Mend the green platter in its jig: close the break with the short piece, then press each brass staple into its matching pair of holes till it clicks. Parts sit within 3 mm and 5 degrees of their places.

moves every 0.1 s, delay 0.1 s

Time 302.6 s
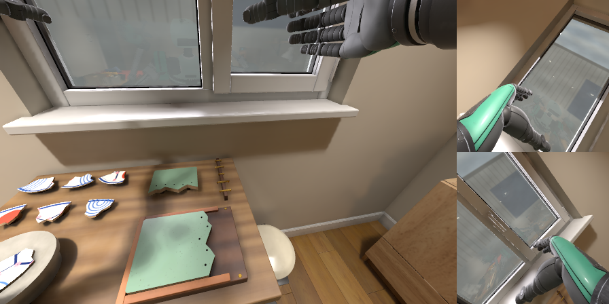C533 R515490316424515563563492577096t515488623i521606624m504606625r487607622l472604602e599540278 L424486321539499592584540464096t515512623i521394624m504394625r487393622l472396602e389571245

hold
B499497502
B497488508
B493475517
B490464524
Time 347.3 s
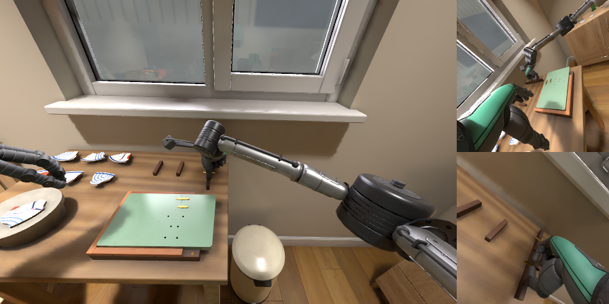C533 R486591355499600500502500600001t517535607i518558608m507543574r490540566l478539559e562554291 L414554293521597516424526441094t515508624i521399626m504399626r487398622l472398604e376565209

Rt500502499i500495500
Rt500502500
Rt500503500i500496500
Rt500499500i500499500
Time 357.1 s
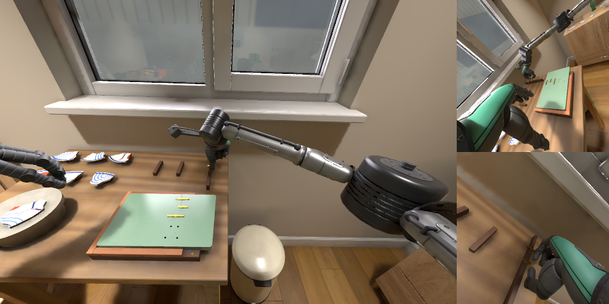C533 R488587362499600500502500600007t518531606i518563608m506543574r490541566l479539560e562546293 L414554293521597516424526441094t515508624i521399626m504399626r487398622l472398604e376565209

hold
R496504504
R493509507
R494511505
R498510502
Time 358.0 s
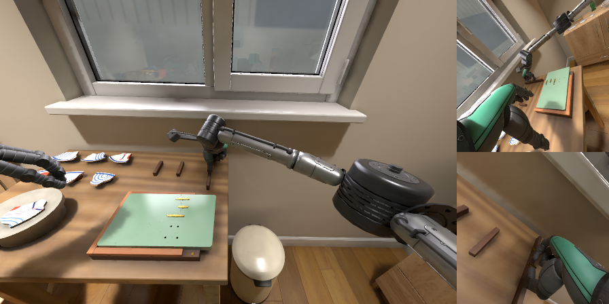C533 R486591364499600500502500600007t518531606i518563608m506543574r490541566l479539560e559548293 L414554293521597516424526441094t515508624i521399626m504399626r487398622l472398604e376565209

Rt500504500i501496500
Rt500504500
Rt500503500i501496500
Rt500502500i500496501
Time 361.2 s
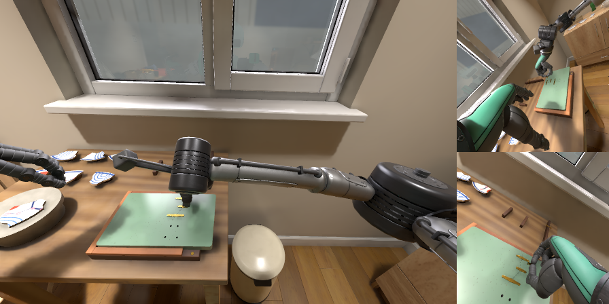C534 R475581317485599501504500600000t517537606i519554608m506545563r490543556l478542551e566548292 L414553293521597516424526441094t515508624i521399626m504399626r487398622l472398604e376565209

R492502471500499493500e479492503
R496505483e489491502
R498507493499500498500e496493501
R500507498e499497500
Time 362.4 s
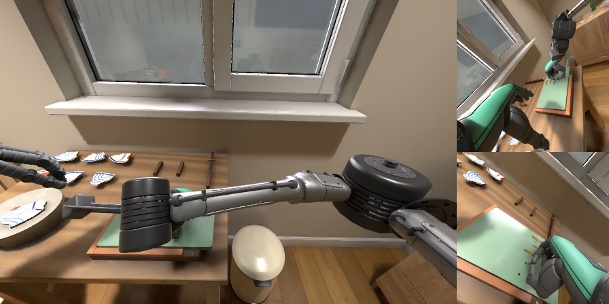C533 R472586304495600500504500600000t517537606i519554607m506545563r490543556l478542551e557545294 L414554293521597516424526441094t515508624i521399626m504399626r487398622l472398604e376565209

hold
hold
R500502500
R499501500
R498501500
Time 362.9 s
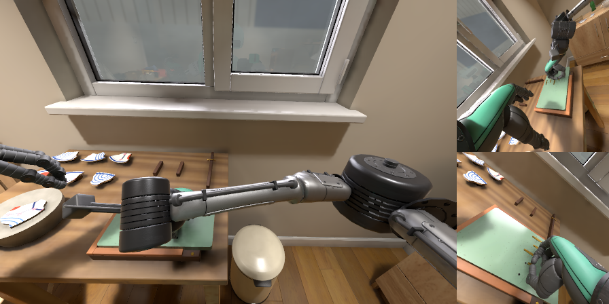C533 R472586304495600500504500600000t517537606i519554607m506545563r490543556l478542551e557545293 L414554293521597516424526441094t515508624i521399626m504399626r487398622l472398604e376565209

R497501500
R497501500
R498501500
hold
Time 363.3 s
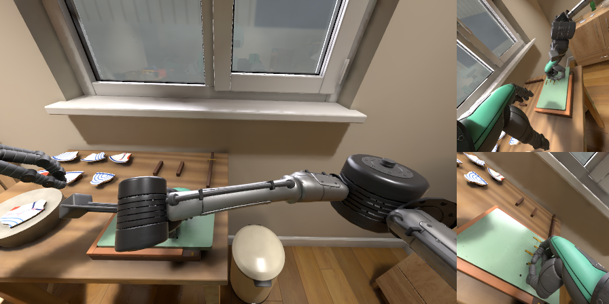C533 R471586304496600500504500600000t517537606i519554608m506545563r490543556l478542551e556545293 L414554293521597516424526441094t515508624i521399626m504399626r487398622l472398604e376565209

hold
R500501500
R500502500
R500502500
R500502500
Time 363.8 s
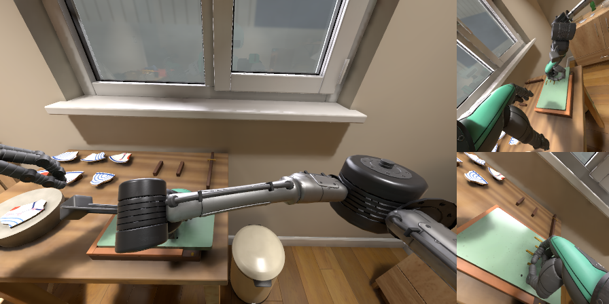C533 R470587304496600500504500600000t517537606i519554608m506545563r490543556l478542551e556546293 L414554293521597516424526441094t515508624i521399626m504399626r487398622l472398604e376565209

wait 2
Rt501502499i501498499
Rt500500501i500499500
Rt500499500i500501500
Rt500498500i500502500
Rt500497500i500503500
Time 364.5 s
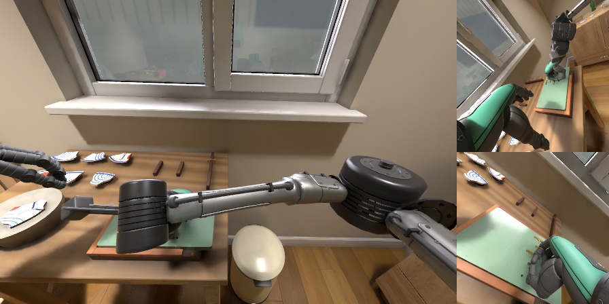C533 R470587304495600500504500600000t518537606i519554608m506545563r490543556l478542551e556546293 L414554293521597516424526441094t515508624i521399626m504399626r487398622l472398604e377565209

Rt500496500i499504500
Rt500495501i498509501m500499504r500498503l501498502
Rt500497500i498510501m500500506r500497504l500499503
Ri499508501m500500506r500498507l501498506
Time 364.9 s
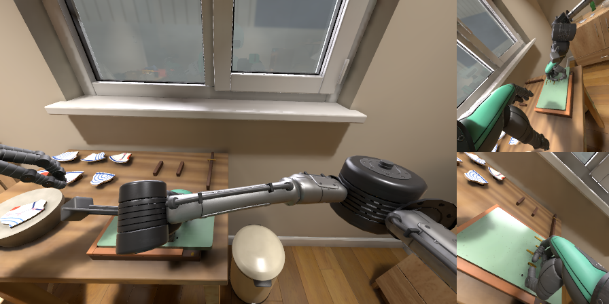C533 R470588304495600500504500600005t517532607i518559607m506544565r490542558l478541552e556546293 L414554293521597516424526441094t515508624i521399626m504399626r487398622l472398604e377565209

Ri499506501m500500506l500499504
R500499501m500500502r500500504
R500497502m500500502l500500502
R500495505504500500500m500500502r500500502l501499502
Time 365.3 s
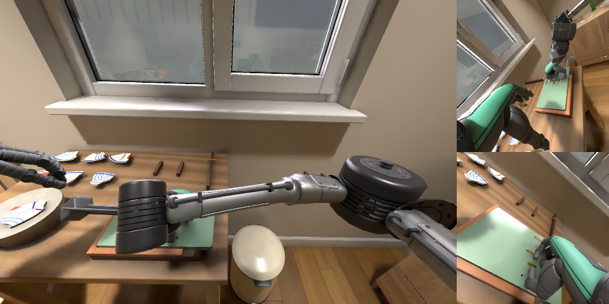C533 R470587304496600500504500600008t517531606i518565607m506544571r490540564l478539557e556546293 L414554293521597516424526441094t515508624i521399626m504399626r487398622l472398604e376565209

R499494509512501500500i499502501l501500502
R498497507513501500500i500498500
R499501503i500496500m500499501l500500501
R500505501
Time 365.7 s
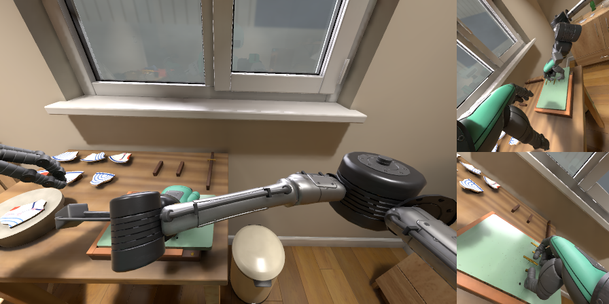C533 R470586307496599513504487599008t517531606i517565608m506544573r490540566l479539559e555544294 L414554293521597516424526441094t515508624i521399626m504399626r487398622l472398604e377565209

R500507500i500498500
R501507500m500500501
R501508501
R501508501
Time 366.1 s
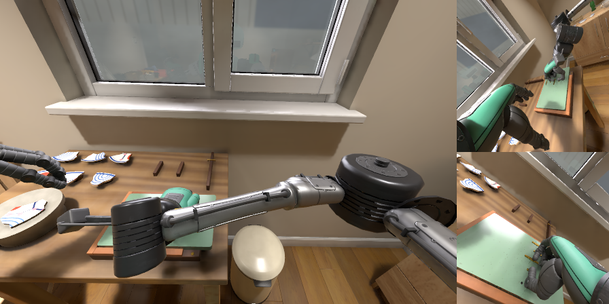C533 R470587308495599514504486599006t517532604i518563608m506543574r490540566l479539560e555545294 L414554293521597516424526441094t515508624i521399626m504399626r487398622l472398604e376565209

Rt500499504
R501507502
Rt500498505
hold
Rt501497505
Rt501496505
R502503506500500500500t501495505e504497501
R504495513499500502500e510494501
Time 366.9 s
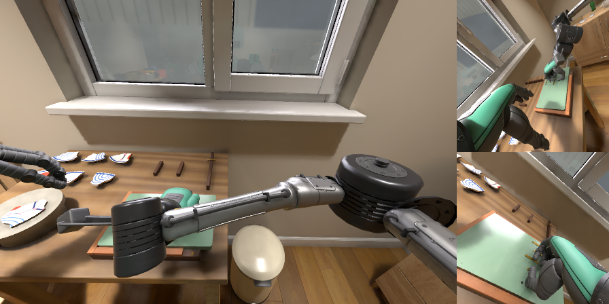C533 R470587307495599514504487599005t517533605i518563608m506543574r490540566l479539560e554545294 L414554293521597516424526441094t515508624i521399626m504399626r487398622l472398604e376565209

R508491526497499504500t501496505e520495500
R512490540495498507500t500499501e530498497
R515490548494499509500t499502498e533501495
R516492550494499510500t499503497e529502495
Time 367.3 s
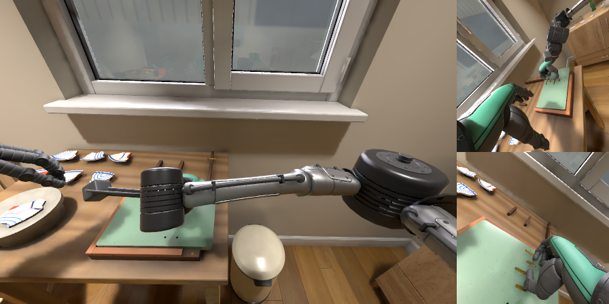C534 R473583317490599509504491600010t518528610i518563608m506543574r490540566l479539560e562543293 L414553293521597516424526441094t515508624i521399626m504399626r487398622l472398604e377565208

R515495551495499507500t500502497e520501496
R514498552496499502500e508499498
R513500552498499497500e496496501
R512503551500500493500e487495503
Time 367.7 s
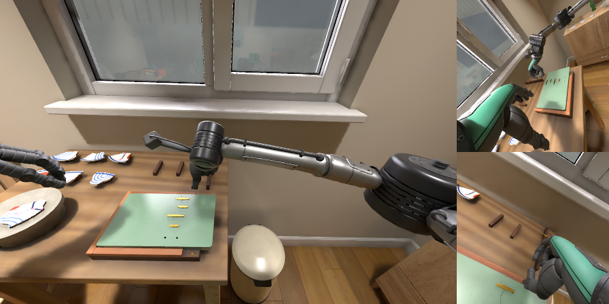C533 R479581339481598501502500600007t518531606i518563608m506543574r490540566l479539560e570544292 L414554293521597516424526441094t515508624i521399626m504399626r487398622l472398604e376565209

R512505550500500491500e480494504
R512505550500500490500e476494504
R511505545501500491500e475495504
R508506535501500493500
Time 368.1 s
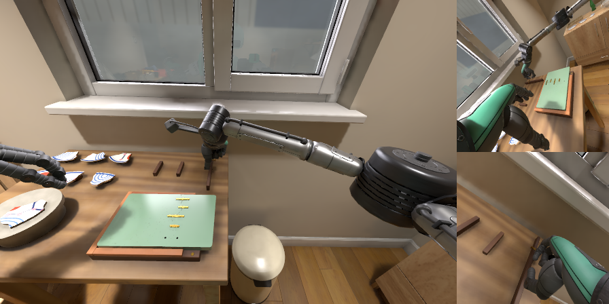C533 R485583361492600499502501600007t518531606i518563608m506543574r490540566l479539560e563541293 L414554293521597516424526441094t515508624i521399626m504399626r487398622l472398604e376565209

R505506522501500496500
R502507510501500498500
R500506502
hold
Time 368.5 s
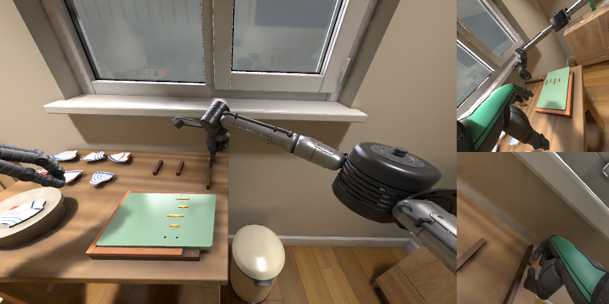C534 R488585371499600499502501600007t518531606i518563608m506543574r490540566l479539560e556541294 L414553293521597516424526441094t515508624i521399626m504399626r487398622l472398604e376565209

hold
hold
hold
hold
R497504504
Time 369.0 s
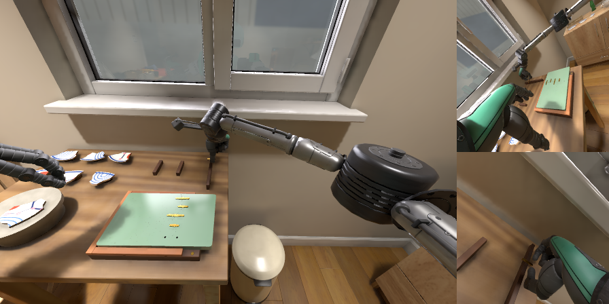C534 R488586371500600500502500600007t518531606i518563608m506543574r490540566l479539560e556541294 L414553293521597516424526441094t515508624i521399626m504399626r487398622l472398604e376565209

R495509508
R497511506
R499510502
R501506500
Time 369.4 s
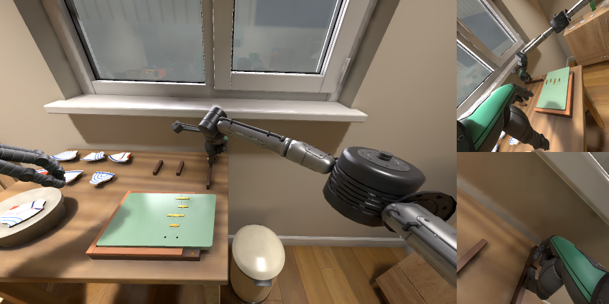C534 R487590373500600499502501600007t518531606i518563608m506543574r490540566l479539560e553542294 L414553293521597516424526441094t515508624i521399626m504399626r487398622l472398604e377565208

Ri500501500
R500503499
Rt500502500i500498501
Rt499505500i500496501
hold
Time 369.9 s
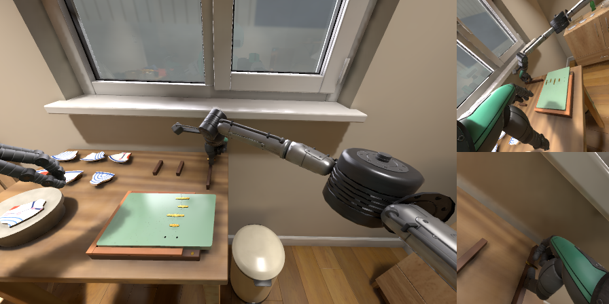C533 R487590373499600500502500600007t518531606i518563607m506543574r490540566l479539560e553543294 L414553293521597516424526441094t515508624i521399626m504399626r487398622l472398604e376565209

Rt500503500i501496500
Rt500502500i500496501
Ri500496501
Rt500502500i500496501
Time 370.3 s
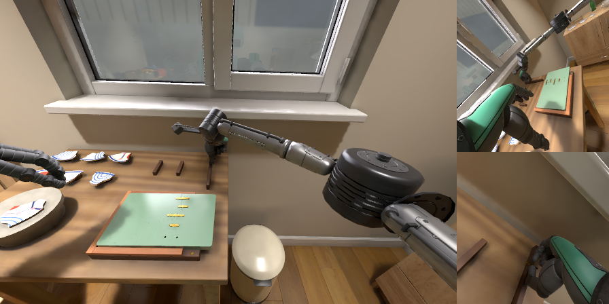C533 R487590374499600500502500600000t517536606i519558607m506543574r490540566l479539560e553543294 L414553293521597516424526441094t515508624i521399626m504399626r487398622l472398604e376565209

Rt500502500i500496500
Rt500503500i500496500
Ri500496500
Rt500500499i500499500m500500499
Rt501502498i501497498m500500497r500500498l500501498
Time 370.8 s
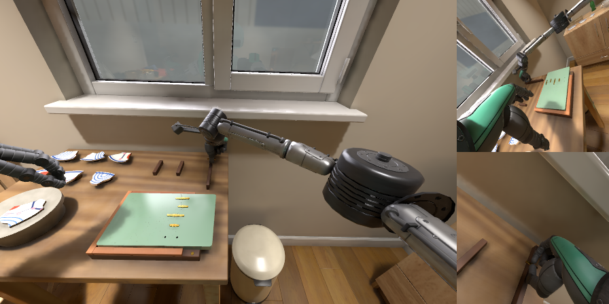C533 R487590374499600500502500600000t517538607i519555608m506543574r490540566l479539560e553543294 L414553293521597516424526441094t515508624i521399626m504399626r487398622l472398604e376565209

Rr500500497l501500497
Rt501503498i501496499m500500497r500500497l501500497
Rm500500497r500500497l501500498
Rt500503499m500500497r500500497l500500498
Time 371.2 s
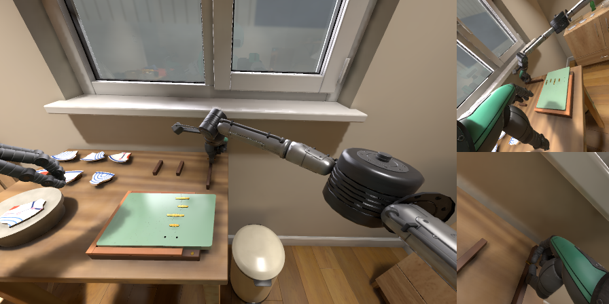C533 R487590373499600500502500600000t518537606i519554607m507543571r490540563l479539557e552543294 L414553293521597516424526441094t515508624i521399626m504399626r487398622l472398604e376565209

Rm500500497r500500497l500500498
Rt500504498m500500497l500501498
R500499499m500500497r500501498l500501498
R500494498
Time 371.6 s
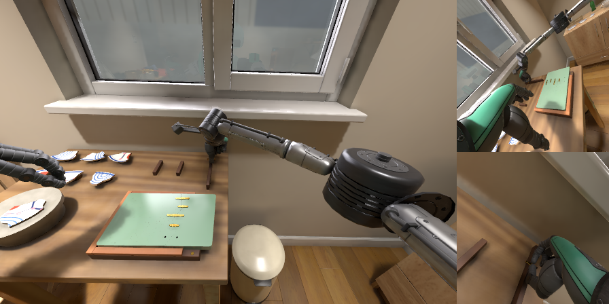C533 R487590374499600500502500600000t518537606i520554607m507544567r490540560l479540554e553543294 L414553293521597516424526441094t515508624i521399626m504399626r487398622l472398604e376565209

R499486490500500502500i500496498m500501497r500501498l500501498
R498481480500500505500
R495484466500500508500e528497498
R494490455500501510500t501505498m500501499r499501499l500501499e532501496
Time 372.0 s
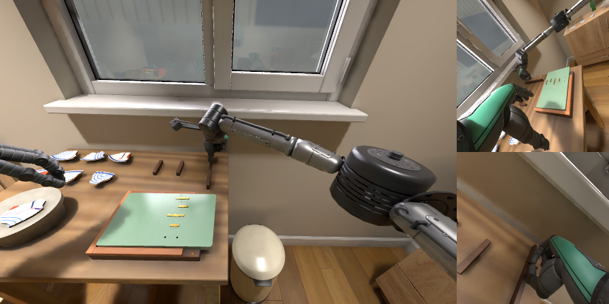C534 R486585369496600500502500600000t517537606i519554608m507544564r491541558l478541552e557542294 L414553293521597516424526441094t515508624i521399626m504399626r487398622l472398604e377565208

R493493450500501511500e532505495
R493494450499501511500e528507494
R492495450499500510500r500501499e523508494
R492494449499500509500e518506495
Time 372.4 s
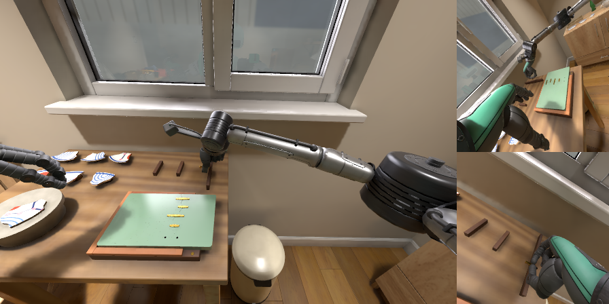C533 R482582349481598501503500600000t517537606i519554608m507545563r490542557l478542551e570544292 L414554293521597516424526441094t515508624i521399626m504399626r487398622l472398604e376565209

R491497448499500503500e507503498
R490499449499500497500e495499502
R489500449499500493500e484496504
R489501449499500491500e477495506
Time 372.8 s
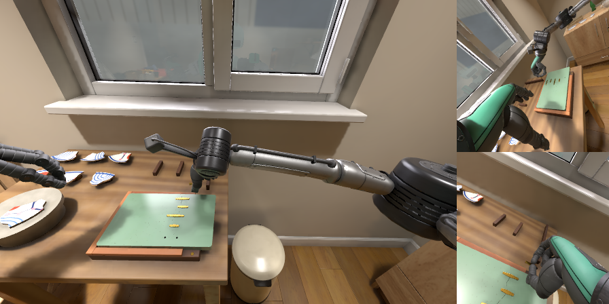C533 R478581328475597501504500600000t517537606i519554608m507545563r490543556l478542551e574545291 L414553293521597516424526441094t515508624i521399626m504399626r487398622l472398604e376565209

R488500450499500490500e471494506
R489502451499500490500e467496506
R491501458499499491500e470495504
R493503469499499493500e476491503
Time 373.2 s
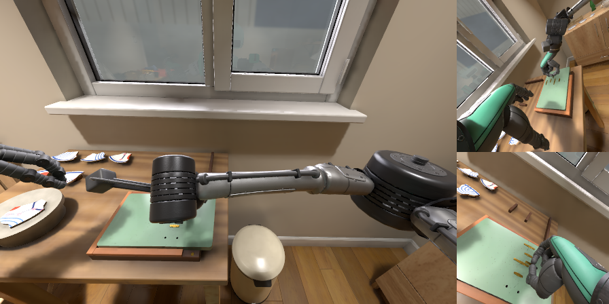C533 R474581307488599501504500600000t517537606i519554608m507545563r490543556l478542551e563543293 L414554293521597516424526441094t515508624i521399626m504399626r487398622l472398604e376565209

R495504482500500496500e485489501
R498507491500500498500e491492500
R500506497e498493500
R500506499499500499500e500493501
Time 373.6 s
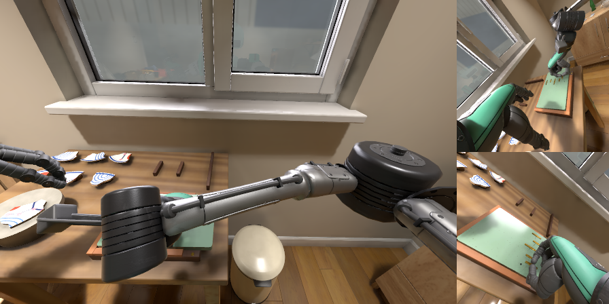C533 R472583298495600501504500600000t517537606i519554608m507545563r490543556l478542551e556539294 L414554293521597516424526441094t515508624i521399626m504399626r487398622l472398604e377565209

R500504500e499492500
R500504500e500493500
R500504500e501496500
R500503500
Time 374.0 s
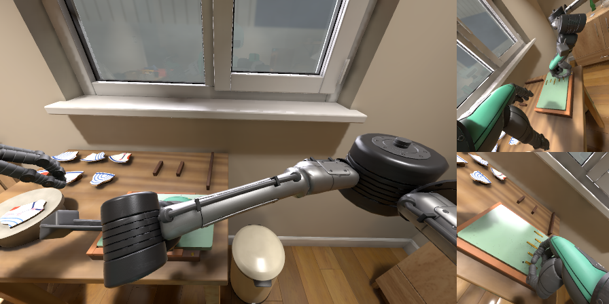C533 R472586297496600500504500600000t517537606i519554608m507545563r490543556l478542551e556536294 L414554293521597516424526441094t515508624i521399626m504399626r487398622l472398604e377565209

R500502500
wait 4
R499501500500499500500
R499501500500498500500
R498501500
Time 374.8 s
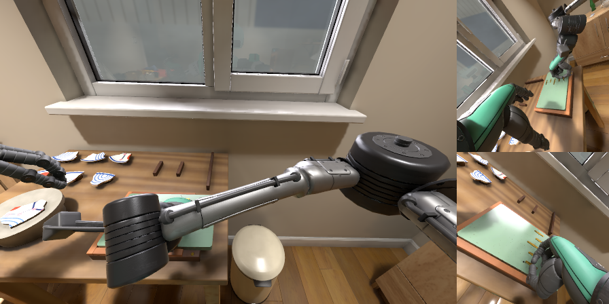C533 R472586297495600500503500600000t517537606i519554607m507545563r490543556l478542551e556536294 L414554293521597516424526441094t515508624i521399626m504399626r487398622l472398604e376565209

R498501500
R498501500
hold
R499500500
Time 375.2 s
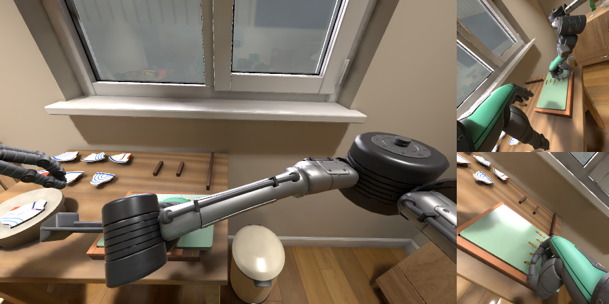C533 R471586297495600500502500600000t518537606i519554608m507545563r490543556l478542551e555536294 L414554293521597516424526441094t515508624i521399626m504399626r487398622l472398604e377565209

Rt500504498i501495497
R500501500
R500502500
R500502500
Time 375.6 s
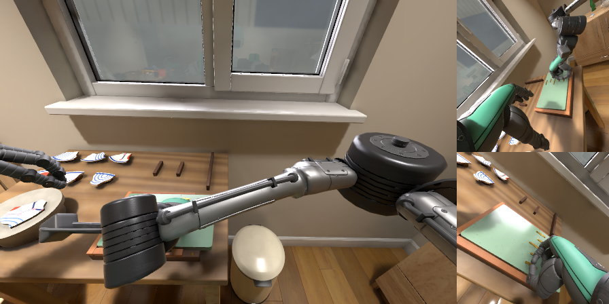C533 R471587297495600500502500600000t517537606i519554608m507545563r490543556l478542551e555536294 L414554293521597516424526441094t515508624i521399626m504399626r487398622l472398604e377565209

R500502499
hold
hold
Rt501503499i501496498
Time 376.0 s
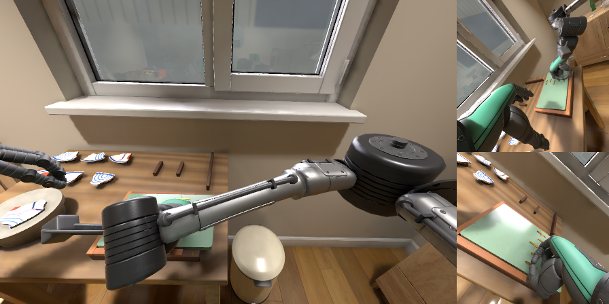C533 R470587297495600500502500600000t517537606i519554608m507545563r490543556l478542551e555537294 L414554293521597516424526441094t515508624i521399626m504399626r487398622l472398604e376565209

Rt500501500i500499500
Rt500499500i500501500
Rt500498500i500502500
Rt500497500i500503500
Rt500497500i499503500
Rt500495500i499508500m500499502r500499501l500499501
Rt500497500i498509501m500499505r500497503l500500503
